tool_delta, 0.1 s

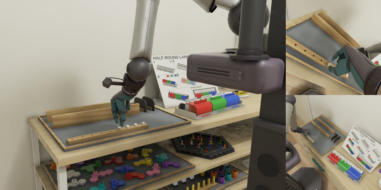R -86 312 938, 0 100 0, -54 0 84, 11, tips 15 29 125, 15 65 126, 6 44 75, -10 40 66, -22 40 59. Base. Camera 369, 0 22 98, 100 -1 0

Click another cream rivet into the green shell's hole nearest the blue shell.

R499499505500500500501t500500500i499500500m500500500r500500500l500500499 B500500500
